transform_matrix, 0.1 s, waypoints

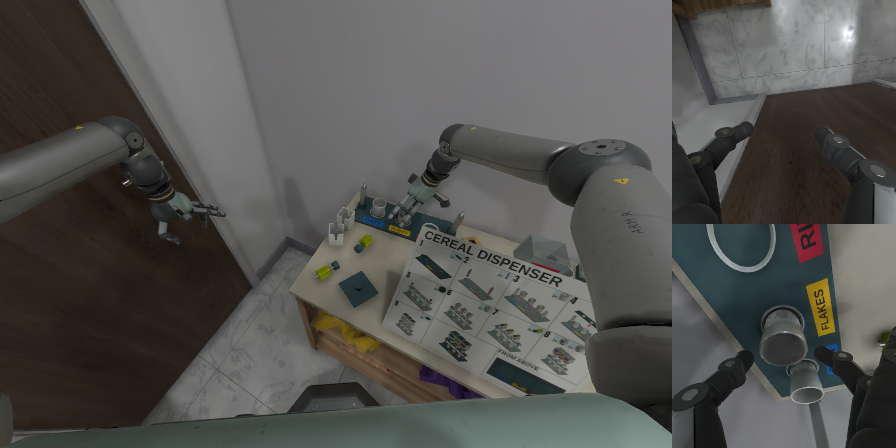R 710 -306 82, 15 18 -97, -71 70 2, 60, tips 0 -40 145, 23 99 132, 0 38 146, -23 101 131. L 605 419 124, 0 0 -100, -74 68 0, 60, tips 0 40 145, 23 -103 129, 0 -38 147, -23 -102 129. Base. Head -3 48. Camera 135 -4 661, 66 -4 -75, -6 -100 0
right matrix: -0.685 -0.712 0.155 0.710 -0.689 0.702 0.178 -0.306 -0.236 0.015 -0.972 0.082; gripper: 0.060; thumb: 0.000 -0.040 0.145; index: 0.023 0.099 0.132; middle: 0.000 0.038 0.146; ring: -0.023 0.101 0.131
left matrix: -0.676 -0.737 -0.002 0.605 -0.737 0.676 -0.003 0.419 0.004 -0.001 -1.000 0.124; gripper: 0.060; thumb: 0.000 0.040 0.145; index: 0.023 -0.103 0.129; middle: 0.000 -0.038 0.147; ring: -0.023 -0.102 0.129
base: 0.000 0.000 0.000
head: -0.060 0.839

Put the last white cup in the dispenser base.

right matrix: -0.675 -0.721 0.155 0.707 -0.698 0.693 0.180 -0.310 -0.237 0.013 -0.971 0.109; index: 0.023 0.102 0.130; ring: -0.023 0.102 0.130
left matrix: -0.676 -0.737 -0.001 0.604 -0.737 0.676 -0.002 0.419 0.003 -0.001 -1.000 0.125; gripper: 0.061; index: 0.023 -0.102 0.130; middle: 0.000 -0.039 0.147; ring: -0.023 -0.102 0.130
base: 0.000 0.000 0.001
head: -0.060 0.837
